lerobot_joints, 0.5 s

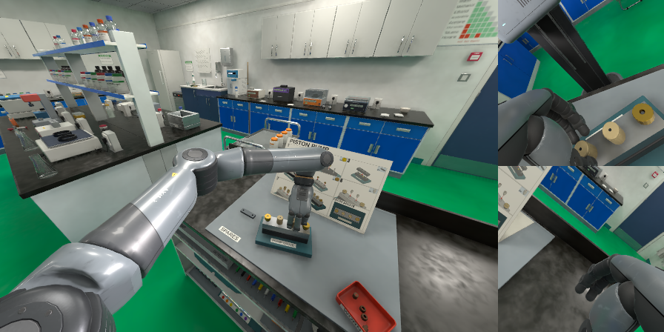R joints 36 126 -45 112 -76 41 -154, 489 -415 222, 0 1 -100, 97 -22 0, 56, tips 17 11 124, 27 83 125, 6 83 124, -16 83 121. L joints 87 34 -79 70 123 -99 -116, 560 55 116, 9 2 -100, 98 18 10, 27, tips 17 -25 124, 25 -68 125, 6 -68 125, -13 -40 66. Torso joints 605. Base. Camera 133 35 583, 78 34 -52, 40 -92 0
{"right_j1.pos": 35.7, "right_j2.pos": 125.7, "right_j3.pos": -44.6, "right_j4.pos": 111.9, "right_j5.pos": -76.4, "right_j6.pos": 41.1, "right_j7.pos": -153.9, "right_grip.pos": 58, "right_thumb_x.pos": 16.9, "right_thumb_y.pos": 10.6, "right_thumb_z.pos": 123.8, "right_index_x.pos": 26.8, "right_index_y.pos": 82.7, "right_index_z.pos": 124.8, "right_middle_x.pos": 5.6, "right_middle_y.pos": 83.3, "right_middle_z.pos": 124.3, "right_ring_x.pos": -15.9, "right_ring_y.pos": 83.5, "right_ring_z.pos": 121.3, "left_j1.pos": 87.4, "left_j2.pos": 34.0, "left_j3.pos": -79.1, "left_j4.pos": 70.0, "left_j5.pos": 122.7, "left_j6.pos": -99.2, "left_j7.pos": -116.0, "left_grip.pos": 28, "left_thumb_x.pos": 16.9, "left_thumb_y.pos": -24.9, "left_thumb_z.pos": 123.7, "left_index_x.pos": 25.4, "left_index_y.pos": -68.2, "left_index_z.pos": 124.9, "left_middle_x.pos": 5.6, "left_middle_y.pos": -67.7, "left_middle_z.pos": 124.5, "left_ring_x.pos": -13.1, "left_ring_y.pos": -40.2, "left_ring_z.pos": 66.3, "t1.pos": 604.9, "forward.pos": 0.0, "left.pos": 0.0, "turn_left.pos": 0.0}

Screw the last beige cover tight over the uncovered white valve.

{"right_j1.pos": 35.7, "right_j2.pos": 125.7, "right_j3.pos": -44.7, "right_j4.pos": 112.0, "right_j5.pos": -76.4, "right_j6.pos": 41.0, "right_j7.pos": -153.9, "right_grip.pos": 58, "right_thumb_x.pos": 17.0, "right_thumb_y.pos": 10.6, "right_thumb_z.pos": 123.9, "right_index_x.pos": 27.0, "right_index_y.pos": 82.5, "right_index_z.pos": 124.8, "right_middle_x.pos": 5.6, "right_middle_y.pos": 83.1, "right_middle_z.pos": 124.2, "right_ring_x.pos": -15.4, "right_ring_y.pos": 83.7, "right_ring_z.pos": 121.3, "left_j1.pos": 87.0, "left_j2.pos": 52.8, "left_j3.pos": -82.8, "left_j4.pos": 91.7, "left_j5.pos": 125.1, "left_j6.pos": -62.7, "left_j7.pos": -60.7, "left_grip.pos": 28, "left_thumb_x.pos": 16.2, "left_thumb_y.pos": -24.5, "left_thumb_z.pos": 124.0, "left_index_x.pos": 25.3, "left_index_y.pos": -68.4, "left_index_z.pos": 124.9, "left_middle_x.pos": 5.6, "left_middle_y.pos": -67.8, "left_middle_z.pos": 124.5, "left_ring_x.pos": -13.2, "left_ring_y.pos": -40.5, "left_ring_z.pos": 66.1, "t1.pos": 605.4, "forward.pos": 0.0, "left.pos": 0.0, "turn_left.pos": 0.0}
